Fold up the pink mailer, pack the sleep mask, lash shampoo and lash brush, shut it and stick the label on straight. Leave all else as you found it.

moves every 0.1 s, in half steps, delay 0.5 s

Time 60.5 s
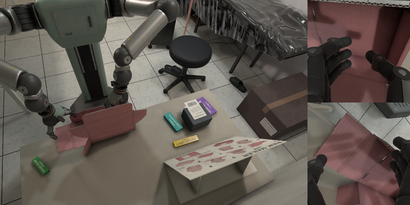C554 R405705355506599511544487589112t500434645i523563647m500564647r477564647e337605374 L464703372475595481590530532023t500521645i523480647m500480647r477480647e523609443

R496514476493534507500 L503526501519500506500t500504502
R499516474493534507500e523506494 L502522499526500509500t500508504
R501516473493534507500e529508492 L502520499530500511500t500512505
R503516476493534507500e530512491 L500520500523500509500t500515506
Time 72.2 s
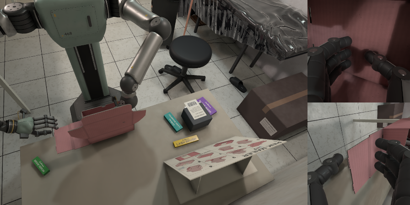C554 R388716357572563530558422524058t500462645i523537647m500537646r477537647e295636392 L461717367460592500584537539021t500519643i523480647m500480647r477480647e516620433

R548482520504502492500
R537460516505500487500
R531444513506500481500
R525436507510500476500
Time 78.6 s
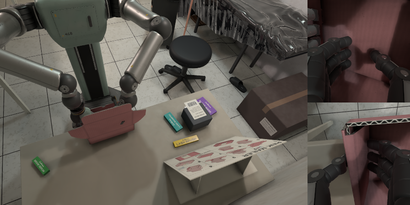C554 R431716362504600502592495539022t500481643i523521646m500521646r477521646e363609372 L461715366460592500584537539031t500529647i523480647m500480647r477480647e515619433

R491498497511500473500t500513495i500491498
R491500497511500473500t500513495i500490497m500491497r500491497
R493500497512500475500t500513495i500489497m500489497r500489497
R494498499508500483500t500513495i500488496m500488496
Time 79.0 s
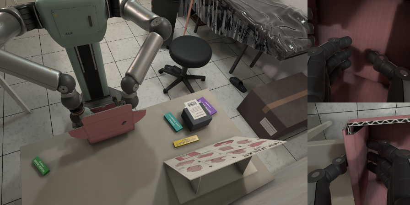C554 R431716362511599505591488539020t500482643i523520646m500520646r477520646e359610371 L463717367460592501584536541022t500520643i523480647m500480647r477480647e515620433

R497500499498500504500
R500500500492500520500t500514494i500488496m500489496r500489496 Lt500515506
R503500501494500516500
Rt500516493i500488496m500489496r500489496 Lt500516506
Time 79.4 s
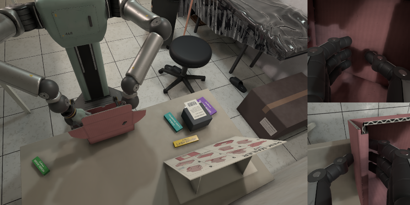C554 R430716362527595512588470538018t500485642i523520647m500520646r477520647e344616371 L463717367460592501584536541021t500519643i523480647m500480647r477480647e515620433

hold
Rt500518492m500489497 Lt500518507
hold
Rt500519492i500488496r500489497 Lt500518506
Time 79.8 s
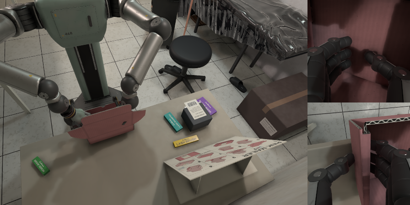C554 R430716362521597509590478538014t500485643i523517646m500517646r477516646e348614370 L463717367460592501584536540020t500518643i523480647m500480647r477480647e515620433

Lt500519506
R497502499
Lt500519505
Rt500519490i500488496m500489496r500489496 Lt500519505
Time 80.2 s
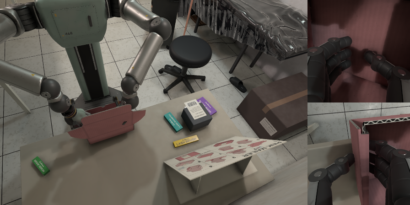C554 R430716362521597509590478538012t500486643i523516646m500516646r477515646e348614370 L463717367460592501584536541021t500518644i523480647m500480647r477480647e515620433

Lt500520505
hold
hold
hold
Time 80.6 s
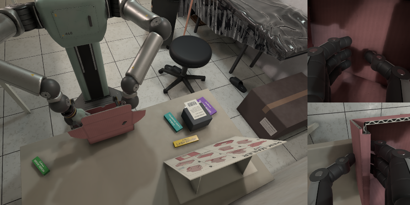C554 R429716362521597509590478538009t500487643i523515646m500514645r477514646e348614370 L463717367460592501584536540021t500519644i523480647m500480647r477480647e515620433

R503502501495500511500
R504504499490500521500e567480502
R506506501489500527500
R504508499490500524500
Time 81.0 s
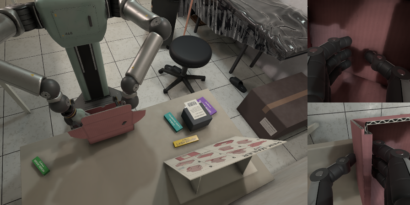C554 R429716361521597509590478538006t500488642i523512645m500512645r477511645e348614370 L463717367460592501584536540022t500519644i523480647m500480647r477480647e515620433

R504510499491500523500
R503512501490500521500
R503514501491500518500 Lt500520504
R502514499494500516500
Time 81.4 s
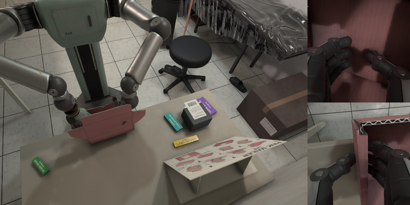C554 R429716362508600503592491539005t500488642i523511644m500511644r477510644e358610371 L463717367460592501584536540022t500520644i523480647m500480647r477480647e515620433

R502514499497500509500t500519491i500493498m500494499r500494499
hold
Rt500519491i500492498m500493498r500493498
hold
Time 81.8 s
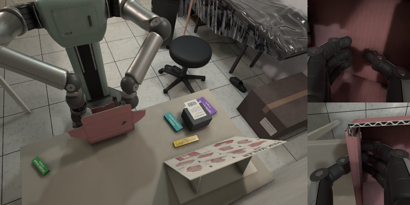C554 R430717362493600497592508539004t500488642i523510644m500510644r477510644e371609373 L463717367460592501584536540022t500520644i523480647m500480647r477480647e515620433

R499514498502500499500
R496512498507500488500 L493528507
R497508495510500479500 L496526505501502502500
R511508488506500484500 L508526497496500501500
R527508476 L525524487489498498500
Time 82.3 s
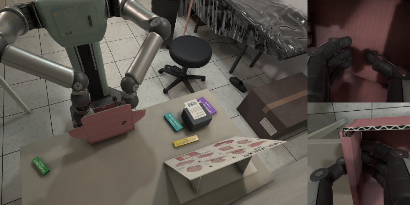C554 R430717362489599495591512539004t500488643i523510644m500510644r477510644e374609374 L462717367460592501584536540022t500520643i523480647m500480647r477480647e515620433

R549508466 L547524473486498497500t500519506
R562508460e563510510 L560524464485500496500
R569508455e572516514 L567524459485500496500
R570508454e577520517 L568524458485498496500
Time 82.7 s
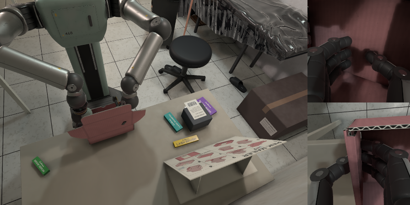C554 R430716362499600500592501539004t500489642i523510645m500510644r477510645e366610372 L462717367461592501585536539023t500520643i523480647m500480647r477480647e516620433

R567508456 L567526459484498494500
R564508459499500498500 L562526463484498494500
R556508464 L553524468484498494500t500521505
R544508472t500514494i500494498m500494498r500494498 L542522476487500495500
